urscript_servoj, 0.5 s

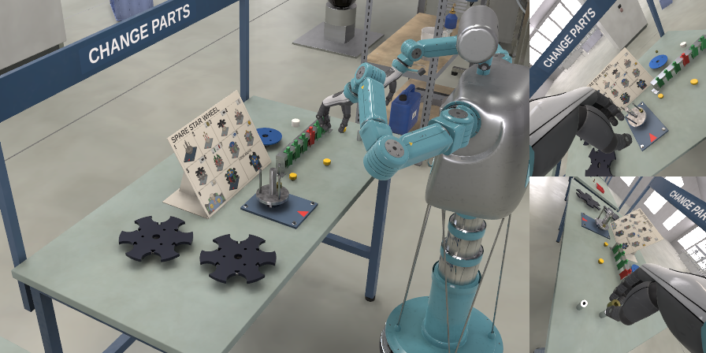R joints 79 71 -79 119 86 -52 -2, 438 -245 183, 0 0 -100, 66 75 1, 11, tips 15 33 124, 20 58 126, 4 60 125. L joints 98 76 -63 133 81 -91 55, 394 301 346, 0 0 -100, -100 0 0, 27, tips 15 -25 124, 22 -67 125, 4 -68 125. Torso joints 370. Base. Camera -349 2012 1348, 42 -73 -54, -86 -51 1
servoj([1.3850, 1.2445, -1.3728, 2.0707, 1.4944, -0.9132, -0.0371]) # right
rq_move(226) # right
set_thumb([0.015, 0.033, 0.124]) # right
set_index([0.020, 0.058, 0.126]) # right
set_middle([0.004, 0.060, 0.125]) # right
servoj([1.7124, 1.3268, -1.0941, 2.3193, 1.4080, -1.5966, 0.9574]) # left
rq_move(182) # left
set_thumb([0.015, -0.025, 0.124]) # left
set_index([0.022, -0.067, 0.125]) # left
set_middle([0.004, -0.068, 0.125]) # left
set_torso([0.370])
set_base([0.000, 0.000, 0.0000])

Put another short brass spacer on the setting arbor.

servoj([1.3840, 1.2440, -1.3726, 2.0686, 1.4951, -0.9124, -0.0386]) # right
rq_move(255) # right
set_thumb([0.016, 0.045, 0.121]) # right
set_index([0.020, 0.049, 0.123]) # right
set_middle([0.004, 0.057, 0.124]) # right
servoj([1.7120, 1.3250, -1.0948, 2.3181, 1.4070, -1.5969, 0.9577]) # left
set_index([0.021, -0.067, 0.125]) # left
set_middle([0.004, -0.067, 0.125]) # left
set_base([0.031, 0.000, 0.1466])
